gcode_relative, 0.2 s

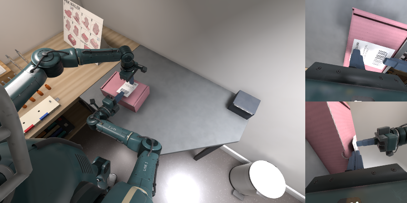R 491 87 912, 98 -10 -15, 15 -1 99, 0. L 588 77 912, 1 0 -100, -100 9 -1, 0. Base. Camera 159 -250 1594, 46 21 -87, 41 -91 0

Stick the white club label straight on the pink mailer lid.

G4 P0
